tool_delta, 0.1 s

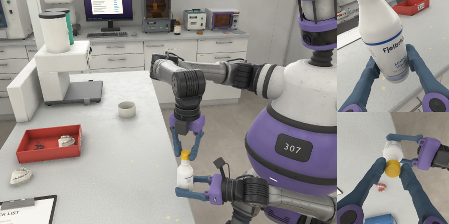R 50 467 637, 0 100 0, 90 0 -43, 26. L 47 592 638, -93 18 31, 32 0 95, 41. Camera 687, 0 47 88, 100 0 0

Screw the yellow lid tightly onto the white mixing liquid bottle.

R500500502500500500474 L500500500500500500490
